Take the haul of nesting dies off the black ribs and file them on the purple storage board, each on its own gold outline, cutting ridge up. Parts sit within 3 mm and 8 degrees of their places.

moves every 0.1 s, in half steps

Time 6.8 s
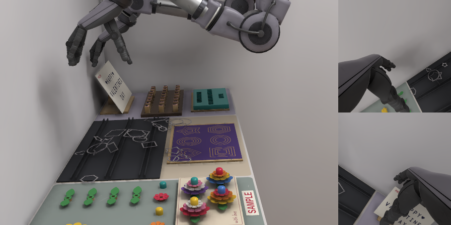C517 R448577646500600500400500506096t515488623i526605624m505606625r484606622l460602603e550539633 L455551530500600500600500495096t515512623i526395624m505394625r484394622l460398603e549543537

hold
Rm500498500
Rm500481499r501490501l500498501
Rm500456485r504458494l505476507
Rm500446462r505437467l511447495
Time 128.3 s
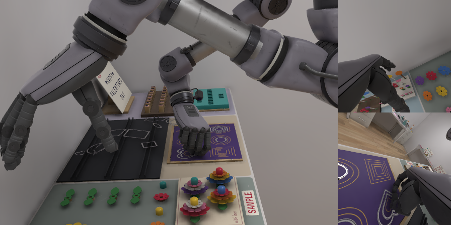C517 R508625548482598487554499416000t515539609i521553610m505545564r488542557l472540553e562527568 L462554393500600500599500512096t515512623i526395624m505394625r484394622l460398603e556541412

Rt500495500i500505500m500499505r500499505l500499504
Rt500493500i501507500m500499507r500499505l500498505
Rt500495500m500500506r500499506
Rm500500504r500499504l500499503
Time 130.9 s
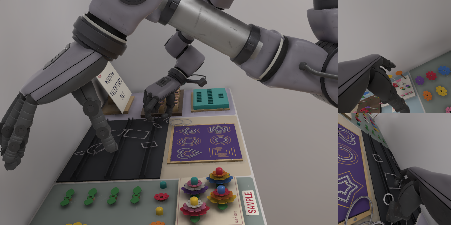C517 R481618611471596501427478435025t515519608i523574610m505544574r489540566l473537559e541511593 L462554393500600500599500512096t515512623i526395624m505394625r484394622l460398603e556541412

hold
hold
hold
R495494511504502495500t500503500i500498500
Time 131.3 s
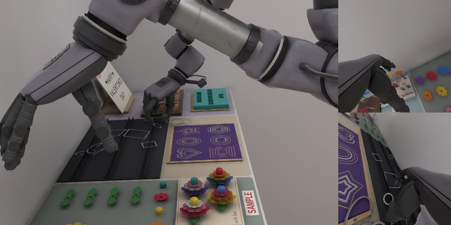C517 R481619611472596502426479436025t515519608i523574610m505544574r489540566l473537559e541512593 L462554393500600500599500512096t515512623i526395624m505394625r484394622l460398603e556541412

R489490522505506491500t500506500i499495500
R482490530506512487500t500509500i499491500
R479494535507514483500t500510500i499490500
R477498541509512484500i499489499
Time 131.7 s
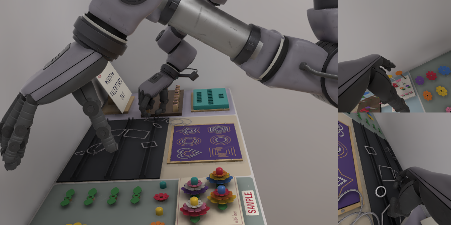C517 R478617618482598509419491442010t515529608i522564610m505544574r489540566l473537559e541509595 L462554393500600500599500512096t515512623i526395624m505394625r484394622l460398603e556541412

R477502541509512486500t500505500i499495499
R482508532505510489500t500504500i499495500
R487510523504506493500t500505500
R494508513t501496499i500496499m500500499r500500499
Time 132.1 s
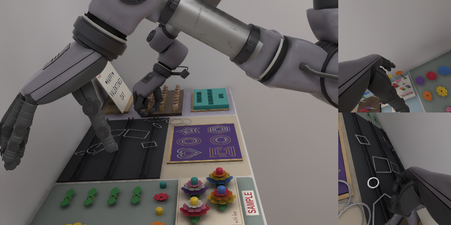C517 R474618625490599513415499447001t515535608i522557610m505544574r489540566l473537559e535511594 L462554393500600500599500512096t515512623i526395624m505394625r484394622l460398603e556541412

Rt500497500i500499500m500500501r500500501
R500500500500500500500t500501500r500500501
Rt500501500i500499500m500500501r500500501
R500502500t500502500i500501500
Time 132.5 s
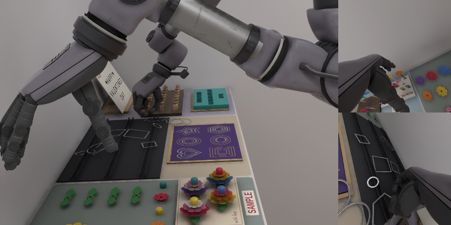C517 R474619625490599513416499447002t516533608i522556609m505544575r489540567l473537559e534511594 L462554393500600500599500512096t515512623i526395624m505394625r484394622l460398603e556541412

R501508502i500501500
R500514500t500503499i500498499m500500499r500500499
R499516498t500501500i500499500
R499514498t500501500
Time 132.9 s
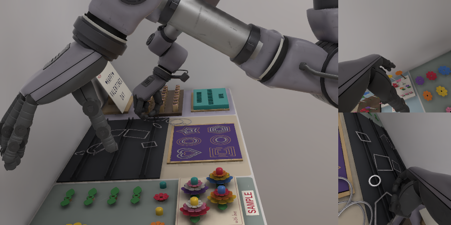C517 R474621625490599513415499447000t516535608i522556609m505544574r489540566l473537559e530513592 L462554393500600500599500512096t515512623i526395624m505394625r484394622l460398603e556541412

R501512498t500501501i500501501
R501510498
R501508498t500501500
R498506499
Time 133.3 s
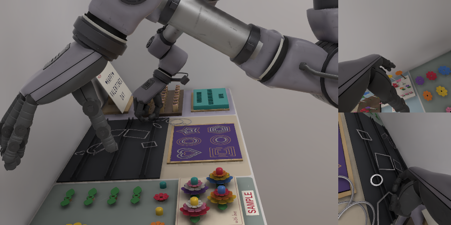C517 R474623625490599513415499447000t516536608i522556610m505544574r489540566l473537559e527515590 L462554393500600500599500512096t515512623i526395624m505394625r484394622l460398603e556541412

hold
R500500500
hold
Rt500501500i500498500
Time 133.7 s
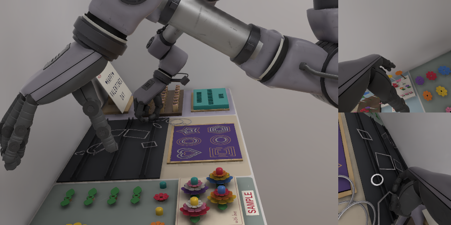C517 R474624625490599513416499447000t516536608i522556610m505544574r489540566l473537559e526515589 L462554393500600500599500512096t515512623i526395624m505394625r484394622l460398603e556541412

Rt500505500i500495500
Ri500495500
Rt500504500i500496499
Rt500501500i500499499
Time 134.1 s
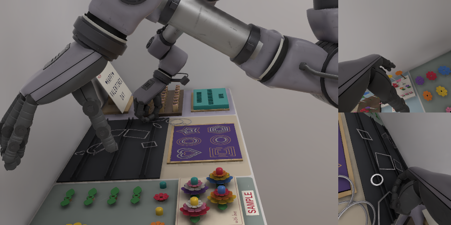C517 R474624625490599513416499447000t516540609i521552610m505544574r489540566l473537559e526515589 L462554393500600500599500512096t515512623i526395624m505394625r484394622l460398603e556541412

Rt500502499i500497498
Rt501503497i500495497m500500497r500500497l500500498
hold
Rt501504498m500500497r500500497l500500497
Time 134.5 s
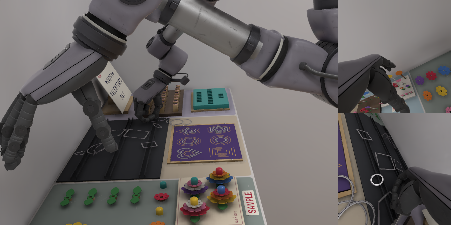C517 R474624625490599513416499447000t515539608i521551609m505544571r489540563l473537557e526515589 L462554393500600500599500512096t515512623i526395624m505394625r484394622l460398603e556541412

Rm500500497r500500497
R500496500m500500497l500500498
R499492502m500500497r500500497l500500498
R499486502
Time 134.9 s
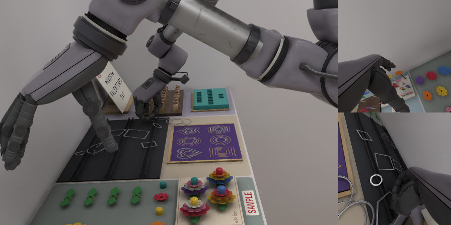C517 R474622625490599513415499447000t516539609i521551610m505544567r489540560l473537555e528515590 L462554393500600500599500512096t515512623i526395624m505394625r484394622l460398603e556541412

R500478500m500500497r500501498l500501498
R507462496500494500500
R517450491502484501500
R548448473504458501500m500501499r500501499l500501499
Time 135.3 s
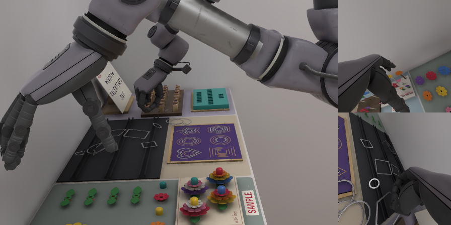C517 R477613623489598514421500438000t516539609i521551610m505544565r488541558l473538553e538507597 L462554393500600500599500512096t515512623i526395624m505394625r484394622l460398603e556541412

R579452453506432502500
R599468443506422502500
R612482436505418504500
R614496435505420506500
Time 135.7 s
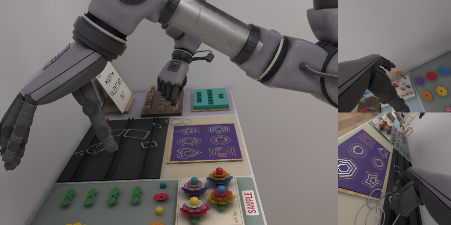C517 R499607610480597510469503405000t516539609i521551610m505545564r488542557l472539552e548492605 L462554393500600500599500512096t515512623i526395624m505394625r484394622l460398603e556541412

R614504437503426505500
R611516438501434504500
R608526441501440504500
R596534446501450504500
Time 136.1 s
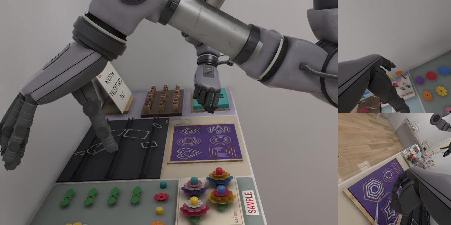C517 R523611596473596500516504401000t516539609i521551610m505545564r488542557l472539552e557489604 L462554393500600500599500512096t515512623i526395624m505394625r484394622l460398603e556541412

R576536458501464502500
R551530472502476501500
R531520482500488500500
R515510492500494500500
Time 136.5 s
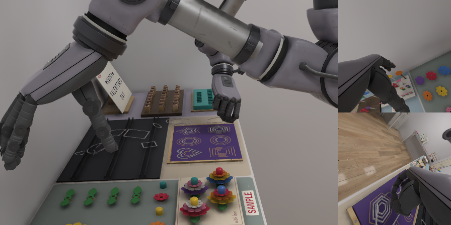C517 R533617590472596496531505405000t516539609i521551610m505545564r488542557l472539552e565495599 L462554393500600500599500512096t515512623i526395624m505394625r484394622l460398603e556541412

hold
hold
R498514499504500501500
R498526499507500504500
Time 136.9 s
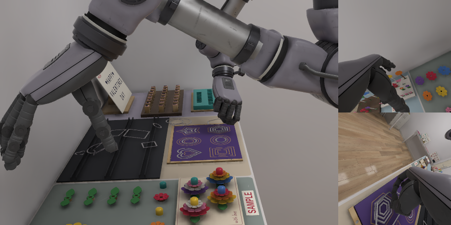C517 R533619590471596498532508406000t516539609i521551610m505545564r488542557l472539552e566496597 L462554393500600500599500512096t515512623i526395624m505394625r484394622l460398603e556541412

R499526498505502504500
R499522502
R499518502
R502512501t501504498i500497498
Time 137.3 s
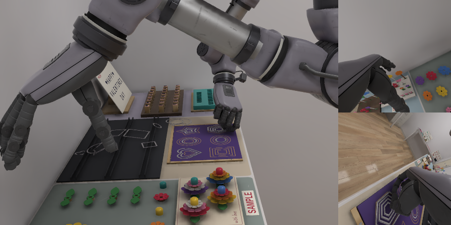C517 R533624590470595500531509406000t516539609i521551610m505545564r488542557l472539552e566502594 L462554393500600500599500512096t515512623i526395624m505394625r484394622l460398603e556541412

Rt500501499i500499499
R500502500t500499500i500501500
hold
Rt500498500i500503500m500500502r500500501l500500501
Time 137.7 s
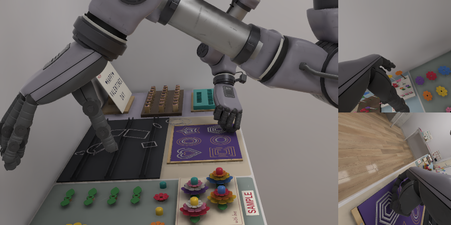C517 R533624590470595500531510406000t515538608i521552610m505545564r488542557l472539552e566503593 L462554393500600500599500512096t515512623i526395624m505394625r484394622l460398603e556541412

Rt500495500i501506500m500499505r500499505l500499504
Rt500494500i501508500m500499507r500499505l500499505
Rt500496500r500499505l500499504
Rm500500504r500499504l500499503
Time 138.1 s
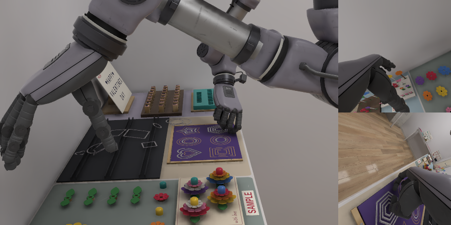C517 R533624590470595500531510406004t515533608i522560609m505544572r489540563l473538558e566503593 L462554393500600500599500512096t515512623i526395624m505394625r484394622l460398603e556541412

Rm500500503
Rr500500502
Rl500500501
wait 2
R500488500
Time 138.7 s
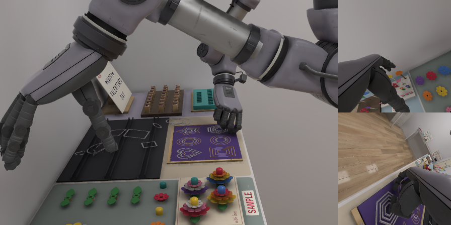C517 R533624590470595500531510406004t515532608i522561609m505544574r489540566l473537559e566503593 L462554393500600500599500512096t515512623i526395624m505394625r484394622l460398603e556541412

R500476500502500499500
R497468503504506493500
R491464501507514485500t500498500i500502500
R485462502511522476500t500494500i500505500
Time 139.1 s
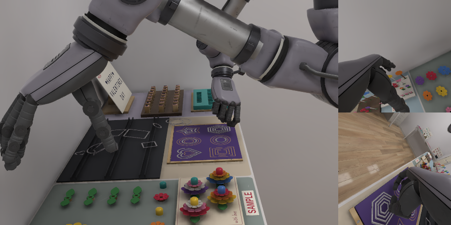C517 R532618591476597504527511404005t515532608i522561609m505544574r489540566l473537560e566495598 L462554393500600500599500512096t515512623i526395624m505394625r484394622l460398603e556541412

R482466503516530469500t500491500i501508500
R479472502521538467500i501507500
R474476503525544468500
R474478504528548469500
